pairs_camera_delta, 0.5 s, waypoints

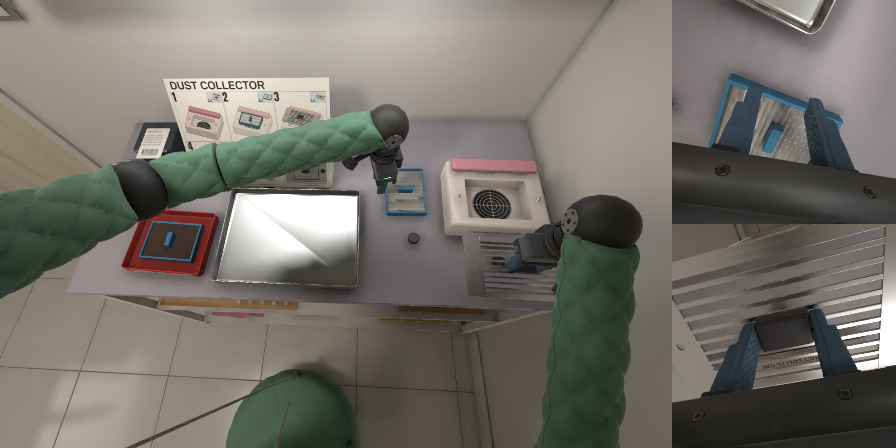R 395 88 626, 6 42 91, -100 -5 8, 43. L 115 -110 802, 5 42 91, -14 -90 42, 38. Base. Camera 775, -6 -42 -91

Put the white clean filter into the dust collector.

R: position x=+0 y=+0 z=-1 grip=-10 | L: position x=+82 y=-20 z=+0 rotation rx=+0.9 ry=+4.7 rz=+9.4 | base forward=+0 left=+0 turn_left=+0.0
